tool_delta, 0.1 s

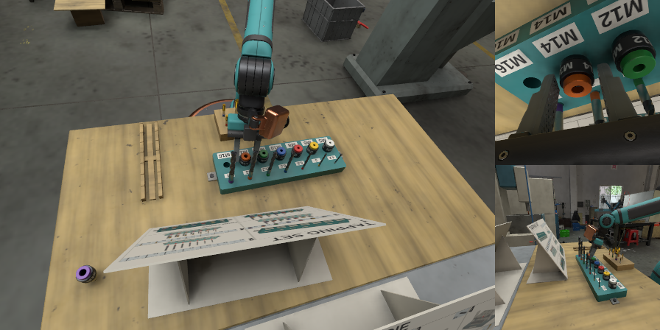R 57 573 414, 1 93 -36, 100 0 4, 40. Camera 627, 9 83 56, 99 -11 0

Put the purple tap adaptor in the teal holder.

R480477465497498493500
